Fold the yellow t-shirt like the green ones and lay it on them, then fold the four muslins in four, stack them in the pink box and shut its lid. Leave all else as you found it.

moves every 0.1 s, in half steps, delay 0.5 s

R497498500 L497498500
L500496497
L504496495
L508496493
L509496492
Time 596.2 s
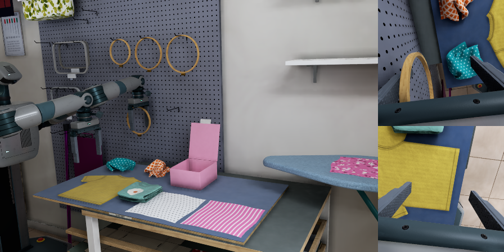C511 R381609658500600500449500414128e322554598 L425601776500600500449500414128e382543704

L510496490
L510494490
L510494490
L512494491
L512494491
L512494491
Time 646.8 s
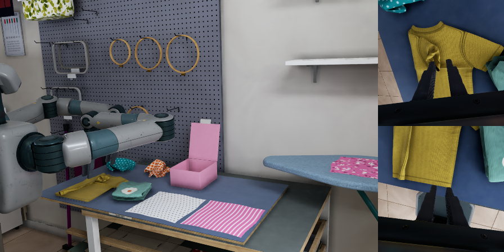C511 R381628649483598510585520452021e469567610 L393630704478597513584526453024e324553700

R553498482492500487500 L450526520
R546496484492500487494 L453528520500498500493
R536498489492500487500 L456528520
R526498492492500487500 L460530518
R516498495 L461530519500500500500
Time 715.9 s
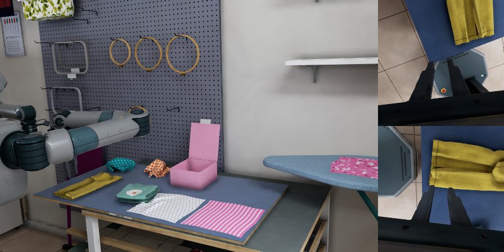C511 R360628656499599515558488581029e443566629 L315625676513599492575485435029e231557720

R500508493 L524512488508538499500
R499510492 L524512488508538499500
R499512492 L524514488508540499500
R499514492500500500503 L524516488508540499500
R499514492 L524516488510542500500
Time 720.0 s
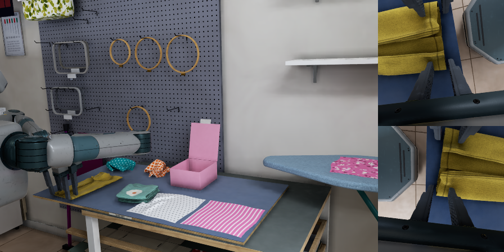C511 R359653653498599515556488582032e443586629 L336653669514599506445512417032e268572724

hold
L498498499
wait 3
R501502498 L501502498
hold
R500504500 L501504498
R498504499 L498504499
R498504499 L498504499
R498504499 L498506499
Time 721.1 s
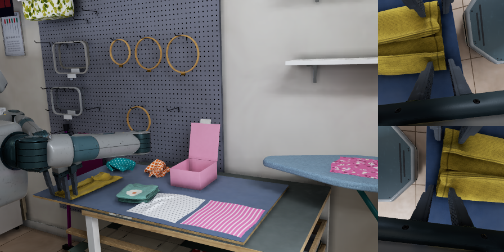C511 R359653653498599515556488582032e443586629 L336653669514599506445512417032e268572724

R500504500
R500504500 L501504498
R500504500 L501504498
R498504499 L501504498
R498504499 L501504498
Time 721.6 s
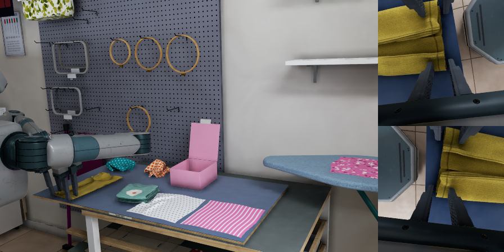C511 R359654653498599515556488582032e443586629 L336654669514599506445512417032e268573724

R498504499
R498504499
L500500500
hold
hold
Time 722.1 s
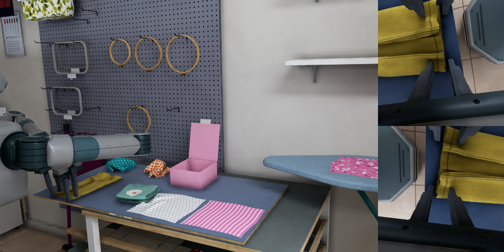C511 R359655653498599515556488582032e443587629 L336655669514599506445512417032e268574725

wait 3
L500502497
hold
hold
R498504499
R500504500500500500496 L500502500500500500496
R500502500
R502502501500500500496 L502502501500500500496
R503502502 L503502502
R503502502501500498495 L503502502500500500495
R504502505 L504502505
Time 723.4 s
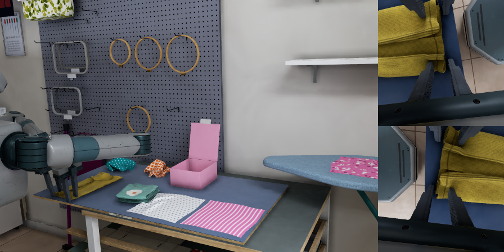C511 R359655653499599515556488582032e443588629 L336655669514599506445512417032e268575724

R502500504501500498496 L503502502501500498496
R504500505 L502502504
R502502504502500501496 L503502502500500500496
R504502505
R503502502500500500494 L503502502500500500494
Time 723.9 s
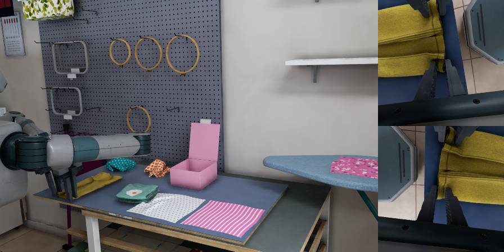C511 R359655654498599514556489582019e443588629 L336655670514599506445512417019e268575724

R505500506500500500494 L504502505500500500494
R505502506 L504502508
R505502506 L504502508
hold
L502500504
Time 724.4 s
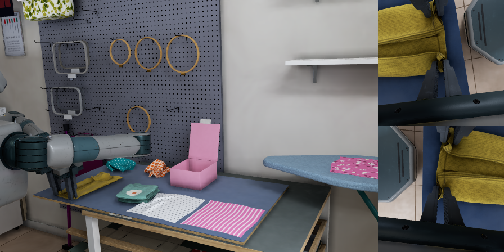C511 R359655654498599515556488582012e443588628 L337655670514599506445512417012e268575725

hold
L500502500
hold
hold
R501494498 L500496500
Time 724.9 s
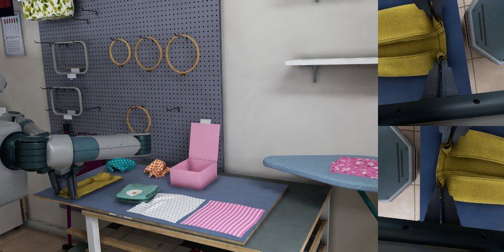C511 R360655656498599515556489582004e444587628 L337655671514599505445512417005e267574725

R502488501 L500488500
R502480501 L502480501
R502474501 L502474501
R502470501 L503470502
R503468502 L502470504
R505468506 L504468505
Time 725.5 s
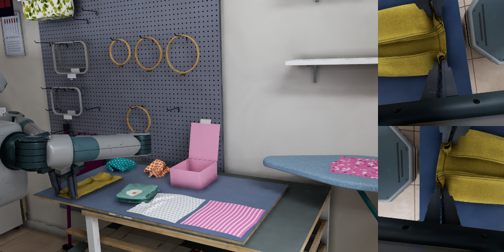C511 R360655656498599515556489582004e444587628 L338655672514599505445512417004e267574725

R505468506 L505466506
R506466509 L507464508
R507464510499500502500 L507464510499500502500
R509462514496500502500 L509464514
R511462518 L511462518496500502500
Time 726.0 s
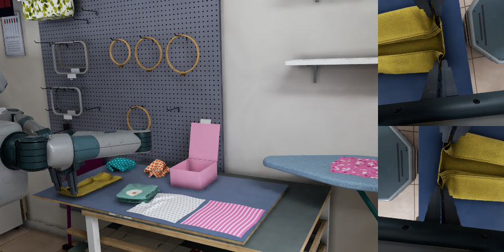C511 R361650657498599515556488582004e444584628 L338650672514599506445512417004e267571725

R513460522495500504500 L515462521495500504500
R515460523495500504500 L515460523493500502500
R518462526495500504500 L518462526495500504500
R520462530495498504500 L519462529493500502500
R522464534494498505500 L523462532492500504500
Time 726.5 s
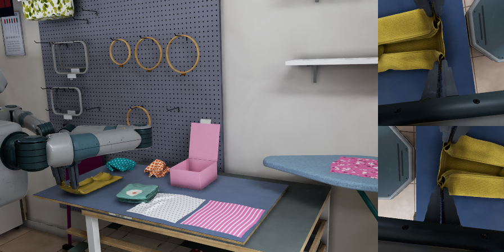C511 R362644659498599514556490582004e445579627 L340644675513599505445511417004e266566724

R526464536492498504500 L524464535492500504500e496480499
R526466539491498506500 L526466539492500504500
R529466541492500504500 L528466540494500505500
R530470544494500505500 L528470543494500505500
R530472547494500505500 L531472545492500504500
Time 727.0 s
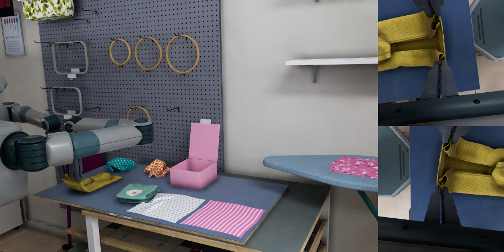C511 R366637664495599510556494583004e447574625 L343637680511599501445507417004e265562724

R532476548494498505500 L532476548492500504500
R532478551491498506500 L533478549491500506500
R534482552491498506500 L532482551491500506500
R535486553491500506500 L535486550491500506500
R536490552494500505500 L534492552492500504500
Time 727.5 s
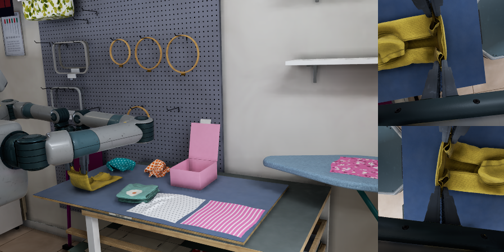C511 R371630672492600504555501583004e448571624 L348630688508600495445500417004e265558724

R535496550494500505500 L535496550492500504500
R535498550494498505500 L532498551492498504500
R534500552492498504500e482502521 L533500549492498504500e541508495
R534502552492498504500e478504526 L533502549492500504500
R533504549492500504500e478502526 L532506548494500505500e532504494
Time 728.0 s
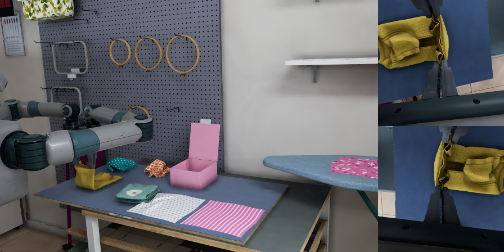C511 R378627682488599498554508584004e447571625 L355627698504599489445493417004e268559723

R531508545492500504500e478508526 L530508547494500505500e548516493
R530514544494500505500e475510527 L528514546494500505500e548522493
R528518543494498505500 L528518543492500504500e550526492
R528522543494498505500 L526520539492500504500
R524524538494498505500 L524522535492500504500
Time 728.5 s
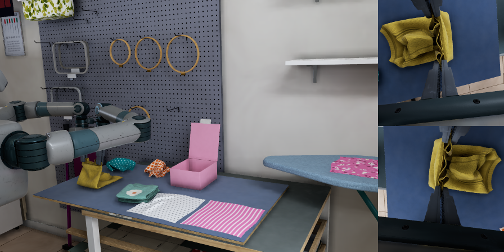C511 R384627693484598492553515584004e444571629 L361627708501598483446486417004e275561723

R522526534492500504500 L521524533494500505500
R520526530492500504500 L520528530494500505500
R519528529492500504500 L519528529494498505500
R518528526495500504500 L517530525494500505500
R515530523495498504500 L515530523493500502500
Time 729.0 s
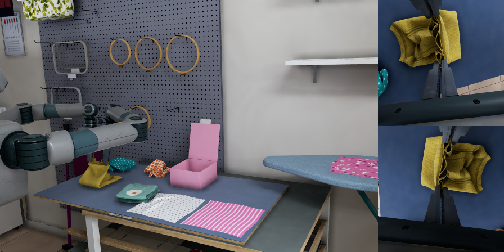C511 R390630702480597487551521583004e440573633 L367630716498597477446479418004e283564722

R514530518495498504500 L511530518493500502500
R509530514495498504500 L509530514495500504500
R507530510495500504500 L507530510495500504500
R506530509495500504500 L506530509495500504500
R505530506495500504500 L506528509495500504500
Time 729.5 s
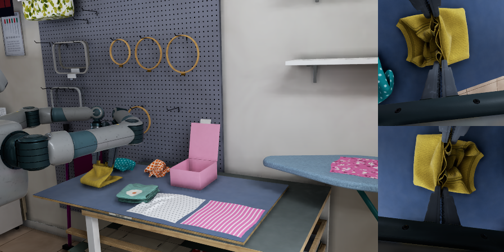C511 R394636708477596482551528582004e434576638 L371636722494596472447473420004e291568720

R505528506495500504500 L505528506495500504500
R504526505496500502500 L502528504495500504500
R502524504496498502500 L502526504
R500524503496498502500 L502524501496500502500
R500522500496498502500 L500522500
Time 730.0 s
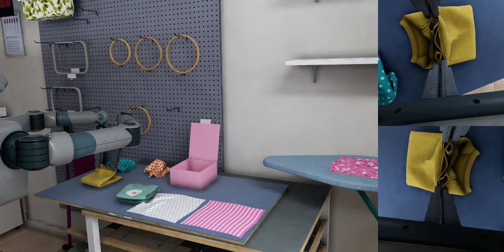C511 R396642711475594478549532581004e430580642 L373642725492594467448468421004e297573718

R501516498
L498508499499500502500
hold
hold
hold
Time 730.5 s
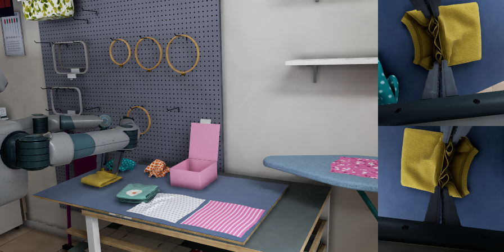C511 R397647712473593474548536580004e427583644 L373647727490593464448464422004e302577716

hold
hold
hold
hold
hold
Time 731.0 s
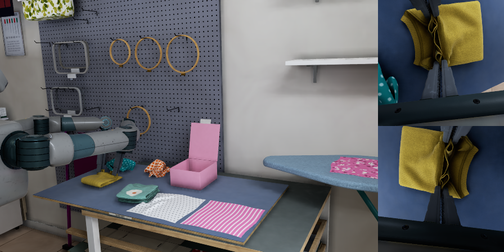C511 R397649712473592474547537580004e425584645 L373649727489592463449463422004e303579715

hold
hold
hold
hold
R498500499 L498500499
R498502499 L498502499
R500504500 L500504500
R500506500 L500506500
R500506500 L500506500
R500506500 L500506500
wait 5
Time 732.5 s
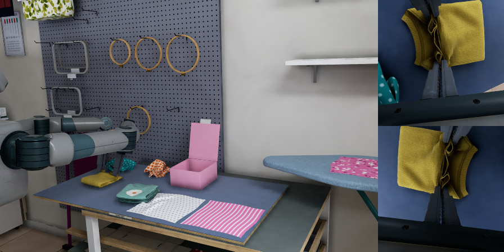C511 R397650713473592474547537580004e425585645 L374650727489592463449463422004e304580715

L497498498
hold
hold
L497498498
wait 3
R501498498500500500504 L498498499500500500503
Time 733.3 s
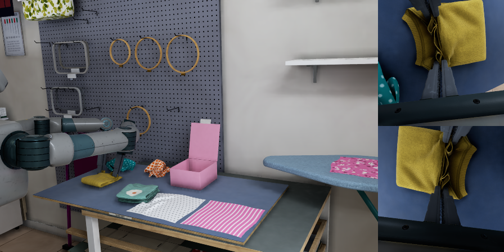C511 R397651713473592474547537580004e425585646 L374651727489592463449463422004e304580714

R502498501500500500510 L502496501500500500510
R503496502 L503496502
R502496504500500500506 L505496504500500500506
R504494505 L504496505
L502496504
R502496501
hold
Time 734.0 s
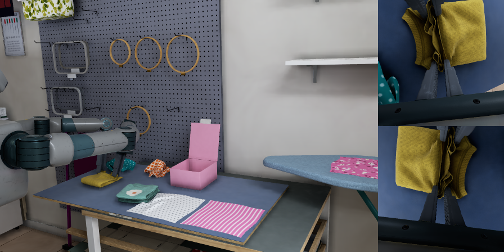C511 R397651713472592473547537580014e424585646 L374651728489592463449463422014e304580715

hold
R502498504 L502498504
R504496508 L506496509
R506496512 L508496513
R508494513 L509494514
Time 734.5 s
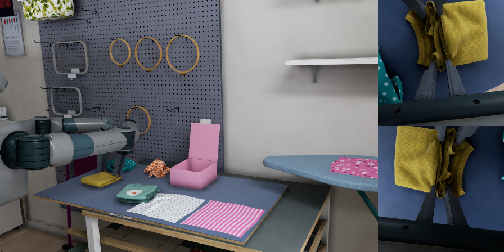C511 R398650714472592473547537580020e423585647 L375651729489592463449463422020e306580714

R508492513 L508492513
R509488512 L507488510501500498500
R507484508502500497500 L504484508504500498500
R506478505505500496500 L502478507508498496500e499482504
R506466499509502494500e521476488 L502466504509496494500e481470516
R510456497513502492500 L500452503513496492500e466462520
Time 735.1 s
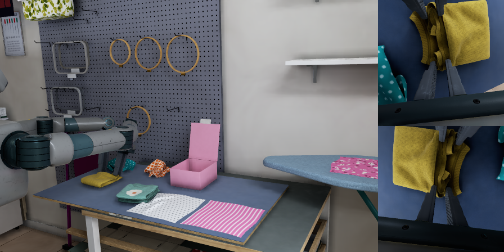C511 R399650716472592473547537580020e421584648 L376650731489592463449463422020e310580712

R513446492514502491500 L500446500514496491500
R516442489514500491500 L500444497516496492505
R519444484513500489500 L498450493518498493500
R524444481514500488500 L495454486520500493505
R529448471512500487500 L492458474520502493500
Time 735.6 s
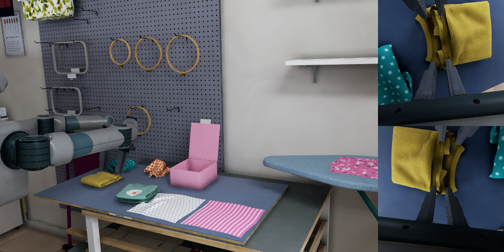C511 R401647718474593475548535581020e420582649 L377647733491593466449466421020e310577712

R533450462512500487500 L487460463522502494504
R536452452509500487500 L484464448520502493500
R539454444509500487500 L481466439520502493504e452462514
R543456438509500487500 L478470429519502494500e457464511
R546458434509500487500 L475472422518502496503e461460506
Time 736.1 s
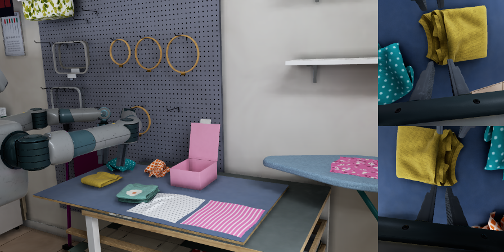C511 R404637716480597484550524583020e430575642 L377638733496597476449478417029e301569716

R547462430508500489500e554476433 L474476417518502496500
R547464430507500490500e551474431 L474480417516502495503
R544468430507500490500e547478433 L476482415515502496500
R541472434507500490500 L476486418514500495500
R538474438506500492500 L477488423512500497500
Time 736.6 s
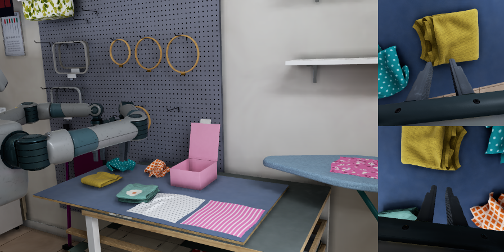C511 R411628708489599492552513584020e441569632 L375631724500600491447492415037e290561720

R533478445505500494500 L478492432510500497500
R522484459502500494500 L484494451
L489496472503502500503
L494498488
hold
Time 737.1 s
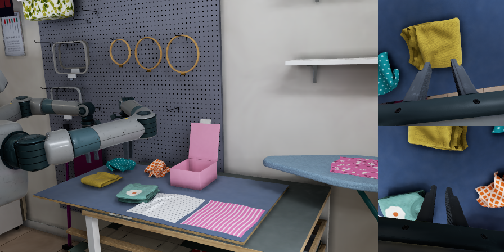C511 R420622695497600498553504585020e452565617 L371627708504600503446504416043e284554720

L497498498500500500500
hold
R498498499
L498498499
hold
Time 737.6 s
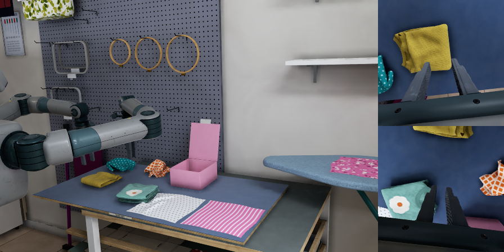C511 R425619688500600500553500585020e456564610 L368626699505600508446509416046e284552719

hold
L501510496
L504522491501500498500
L507538488
L509546487503500500500
L509554487504500498500
L509558487
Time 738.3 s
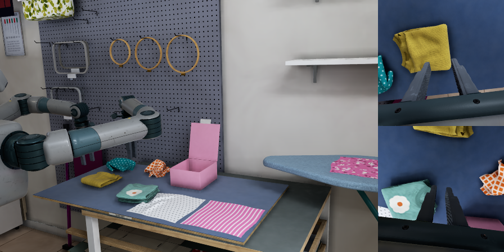C511 R425619688500600500553500585020e456563610 L368626699505600507446509416046e284552719

L506562489504500498500
L503564492
L502562494e512534501
L500558497501500498500
L498552499
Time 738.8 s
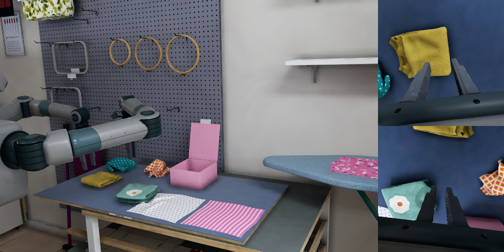C511 R425619688500600500553500585020e456564610 L369633697505600509446510416046e287555720

L498544499
L498530499
hold
hold
hold
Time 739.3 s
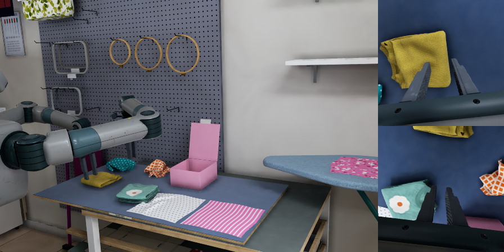C511 R425619688500600500553500585020e456564610 L371646696506599510446512417046e289562720

hold
hold
hold
L498500499
L498502499
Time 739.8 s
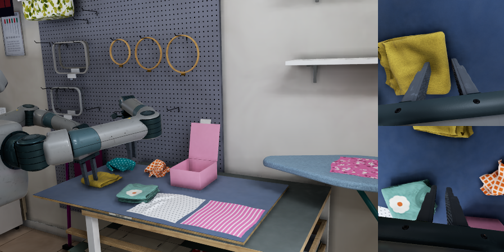C511 R425619688500600500553500585020e456564610 L371652696506599510446512417046e290566720

L498504499
L498504499
L500504500
L500504500
L499504502
L497504500
L497504500
L498504499
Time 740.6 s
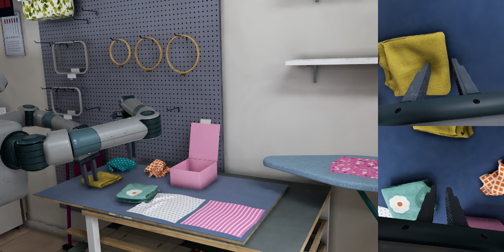C511 R425619688500600500553500585020e456564610 L371652696506599510446512417046e290566720

hold
hold
L498502499
hold
hold
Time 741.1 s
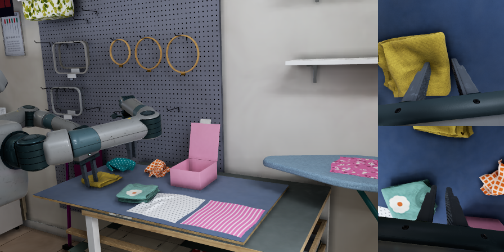C511 R425619688500600500553500585020e456564610 L371654696506599510446512417046e290567720

hold
hold
hold
hold
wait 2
L500500500
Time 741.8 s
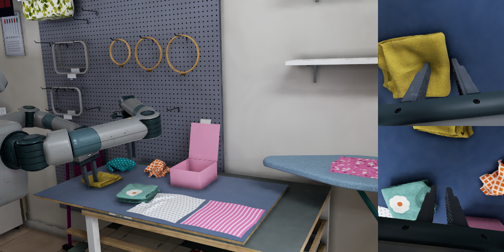C511 R425619688500600500553500585020e456564610 L371654696506599510446512417046e290568720

L497502500502500497500
L498502499505500496500
L497502500505500496500
L500502500507500498500
L500502500505500496500
L498502499505500496500
hold
L497502500
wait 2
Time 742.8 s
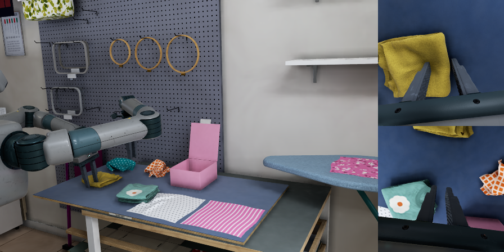C511 R425619688500600500553500585020e456564610 L371655696508599514446516417046e290568720

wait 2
L497502500502500501494
L499504502
L500502503502500501492
L502502504500500500500
L502502504500500500494
L502502504
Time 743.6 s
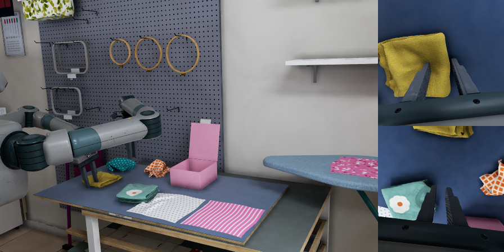C511 R425619688500600500553500585020e456564610 L371655696510598515447518417046e290568720

L502502504500500500494
L502500504
L502502504500500500493
L502502504
L502502504500500500494
